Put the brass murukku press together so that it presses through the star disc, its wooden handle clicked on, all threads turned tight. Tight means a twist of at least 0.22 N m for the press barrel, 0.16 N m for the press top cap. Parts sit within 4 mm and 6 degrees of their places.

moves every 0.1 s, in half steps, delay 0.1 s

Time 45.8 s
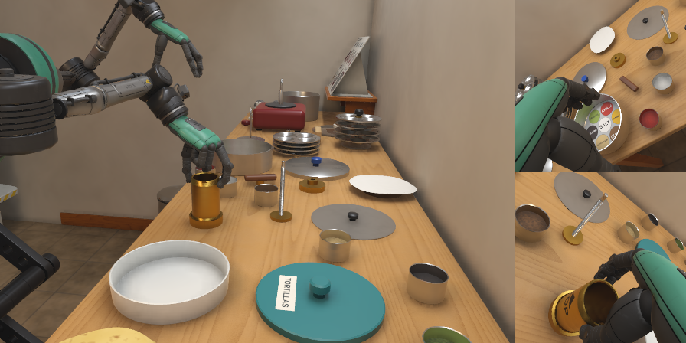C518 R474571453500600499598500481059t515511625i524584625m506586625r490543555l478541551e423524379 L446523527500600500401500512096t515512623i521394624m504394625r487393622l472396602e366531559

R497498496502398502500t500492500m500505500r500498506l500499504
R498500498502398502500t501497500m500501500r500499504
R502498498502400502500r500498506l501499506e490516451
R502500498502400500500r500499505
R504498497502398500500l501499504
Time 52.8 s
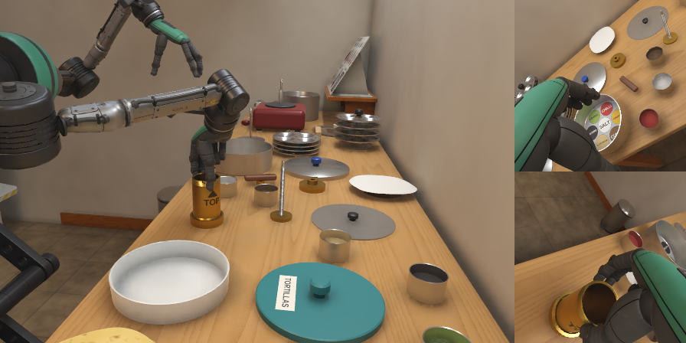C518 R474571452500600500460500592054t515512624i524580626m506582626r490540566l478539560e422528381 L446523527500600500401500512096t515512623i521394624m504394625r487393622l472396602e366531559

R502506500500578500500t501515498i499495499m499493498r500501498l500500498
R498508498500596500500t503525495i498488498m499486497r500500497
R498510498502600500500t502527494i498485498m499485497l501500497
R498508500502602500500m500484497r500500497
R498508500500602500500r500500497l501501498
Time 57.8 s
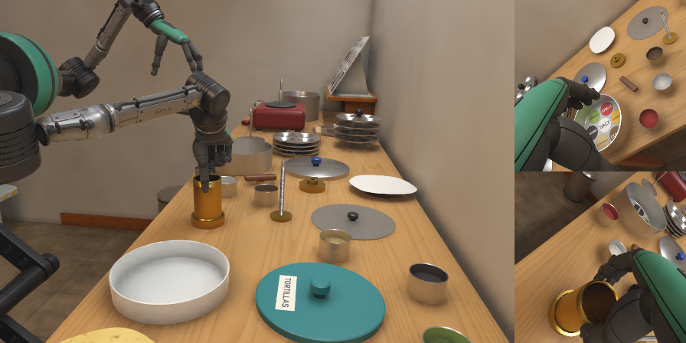C518 R475572451501600499505501600053t515513624i524580625m506581625r490540563l479539558e422529368 L446523527500600500401500512096t515512623i521394624m504394625r487393622l472396602e366531559

R496508503500602502500t503529494i499484498m500483496r500500497
R494508503500602502500r500500497l500500498
R494508503500602500500t504529494r500500497l500500498
R496510503500602500500
R498508502500602500500t506529494i498485498r500501497l500501498
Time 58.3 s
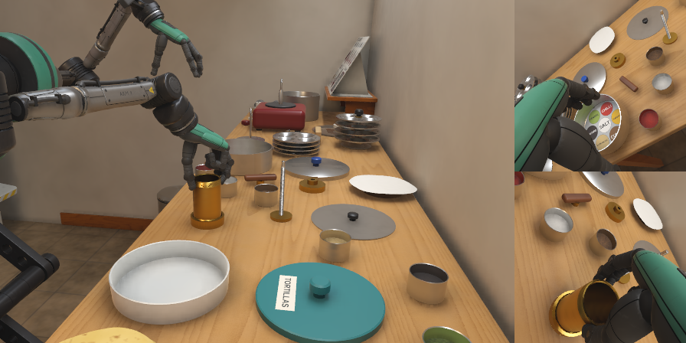C518 R475572452500600500582500557052t513514624i524580625m507582625r490540559l479540554e420521359 L446523527500600500401500512096t515512623i521394624m504394625r487393622l472396602e366531559

R499508504500602500500
R499510504498604498500
R499508504498604498500t506529494r499501499l500501499
R501508504498602500500
R499508504500584500500
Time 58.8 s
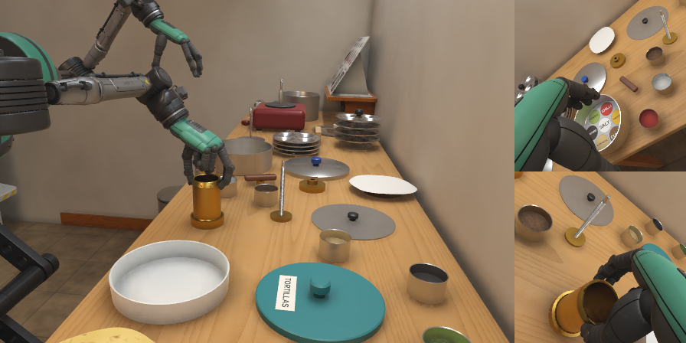C518 R475572452500600500595500469052t515514624i524580625m506582625r490541557l478541552e422519376 L446523527500600501401500512096t515512623i521394624m504394625r487393622l472396602e366531559

R497508505500546500500r500502499l500501499
hold
R498508502
R500508502498500500500
hold
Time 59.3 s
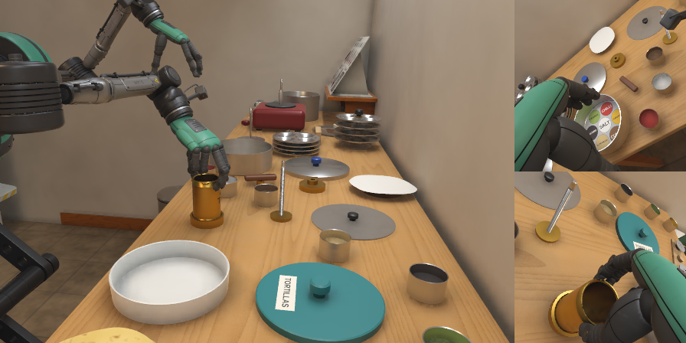C518 R475572452500600501582500443052t517513624i524580625m506581625r490543556l478542551e422520387 L446523527500600500401500512096t515512623i521394624m504394625r487393622l472396602e366531559

hold
R498502502498498500500t501516498i499491499m500491499e498490500
R498498502498496500500t500502500i500499500m500499500
R499498504498494500500t500499500i500501500m500501500
R499498504500486500500t500499500i500501500m500501500
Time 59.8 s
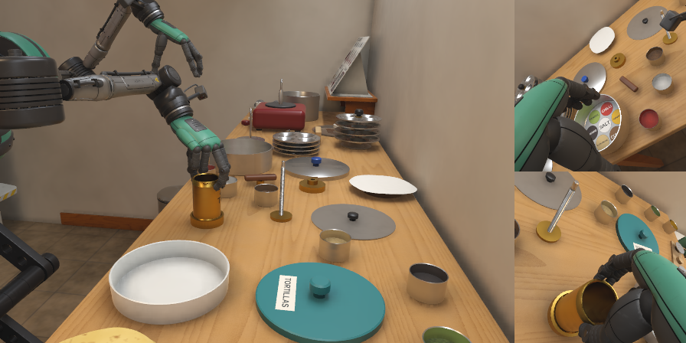C518 R475572452500600500583500444055t517512624i524582625m506582625r490543556l478542551e422519388 L446523527500600500401500512096t515512623i521394624m504394625r487393622l472396602e366530559

R496498503500454500500t500498500i500501500m500501500
R496498499500420500500t500497500i500502500m500502500e509516419
R497498496500402500500t500492500i500507500m500507500r500499502l500499501
R497500496500400502500t499492500i500510500m500510500r500498506l501498505
R497498496500400502500i500507500m500506500r500499504l501497505
